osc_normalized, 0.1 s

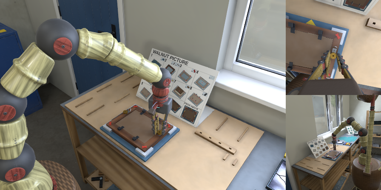R 574 -181 858, 0 -1 -100, 26 -97 1, 22. Camera -37 -628 1597, 61 54 -58, 66 -75 -2

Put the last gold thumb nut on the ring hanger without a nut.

[0.000, 0.000, 0.000, 0.001, -0.003, -0.201, 0.44]
